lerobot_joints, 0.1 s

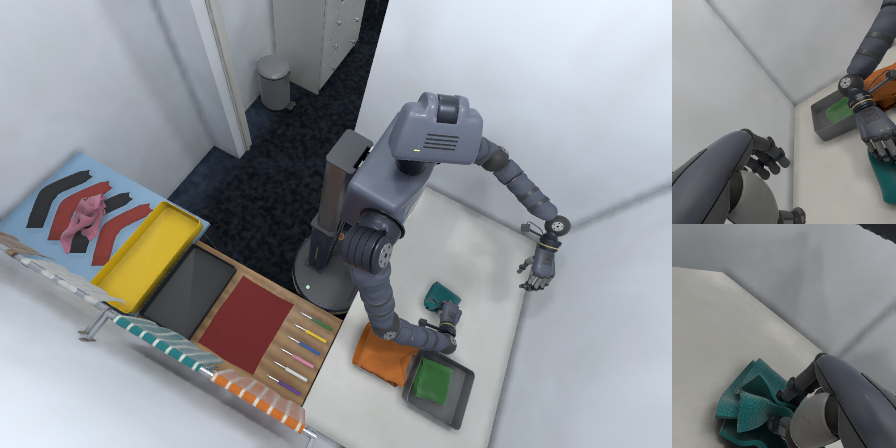R joints 31 16 -48 46 104 -60 -104, 485 -48 824, -1 36 -93, -2 93 36, 4, tips 16 32 125, 22 51 126, 5 51 126, -13 48 122, -27 49 110. L joints 54 35 -55 72 100 -56 -55, 622 117 1078, 8 -26 -96, -31 91 -28, 48, tips 15 -16 124, 21 -79 125, 4 -78 125, -13 -79 121, -28 -81 109. Torso joints 889. Base. Camera 47 -497 2085, -10 38 -92, 85 51 12
{"right_j1.pos": 31.0, "right_j2.pos": 16.1, "right_j3.pos": -47.9, "right_j4.pos": 46.4, "right_j5.pos": 103.9, "right_j6.pos": -60.2, "right_j7.pos": -104.4, "right_grip.pos": 4, "right_thumb_x.pos": 15.6, "right_thumb_y.pos": 32.3, "right_thumb_z.pos": 124.7, "right_index_x.pos": 21.8, "right_index_y.pos": 51.4, "right_index_z.pos": 126.0, "right_middle_x.pos": 4.7, "right_middle_y.pos": 51.0, "right_middle_z.pos": 126.4, "right_ring_x.pos": -13.0, "right_ring_y.pos": 48.1, "right_ring_z.pos": 121.8, "right_little_x.pos": -27.2, "right_little_y.pos": 48.9, "right_little_z.pos": 109.6, "left_j1.pos": 54.3, "left_j2.pos": 34.5, "left_j3.pos": -54.9, "left_j4.pos": 72.2, "left_j5.pos": 100.1, "left_j6.pos": -56.3, "left_j7.pos": -55.5, "left_grip.pos": 50, "left_thumb_x.pos": 15.0, "left_thumb_y.pos": -15.5, "left_thumb_z.pos": 124.3, "left_index_x.pos": 21.0, "left_index_y.pos": -78.5, "left_index_z.pos": 125.2, "left_middle_x.pos": 3.8, "left_middle_y.pos": -78.4, "left_middle_z.pos": 124.9, "left_ring_x.pos": -12.6, "left_ring_y.pos": -78.6, "left_ring_z.pos": 121.5, "left_little_x.pos": -27.5, "left_little_y.pos": -80.9, "left_little_z.pos": 109.4, "t1.pos": 888.8, "forward.pos": 0.0, "left.pos": 0.0, "turn_left.pos": 0.0}

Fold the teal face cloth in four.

{"right_j1.pos": 31.1, "right_j2.pos": 19.0, "right_j3.pos": -51.3, "right_j4.pos": 53.1, "right_j5.pos": 103.6, "right_j6.pos": -57.1, "right_j7.pos": -98.6, "right_grip.pos": 0, "right_thumb_x.pos": 22.0, "right_thumb_y.pos": 80.6, "right_thumb_z.pos": 96.7, "right_index_x.pos": 17.3, "right_index_y.pos": 22.4, "right_index_z.pos": 110.0, "right_middle_x.pos": 5.1, "right_middle_y.pos": 34.7, "right_middle_z.pos": 117.2, "right_ring_x.pos": -12.6, "right_ring_y.pos": 47.5, "right_ring_z.pos": 121.2, "right_little_x.pos": -27.2, "right_little_y.pos": 48.8, "right_little_z.pos": 109.5, "left_j1.pos": 54.3, "left_j2.pos": 34.5, "left_j3.pos": -54.9, "left_j4.pos": 72.1, "left_j5.pos": 100.1, "left_j6.pos": -56.3, "left_j7.pos": -55.6, "left_grip.pos": 50, "left_thumb_x.pos": 15.1, "left_thumb_y.pos": -15.6, "left_thumb_z.pos": 124.3, "left_index_x.pos": 21.3, "left_index_y.pos": -79.1, "left_index_z.pos": 125.4, "left_middle_x.pos": 4.5, "left_middle_y.pos": -79.2, "left_middle_z.pos": 125.6, "left_ring_x.pos": -12.6, "left_ring_y.pos": -78.7, "left_ring_z.pos": 121.4, "left_little_x.pos": -27.4, "left_little_y.pos": -80.9, "left_little_z.pos": 109.4, "t1.pos": 889.7, "forward.pos": 0.0, "left.pos": 0.0, "turn_left.pos": 0.0}
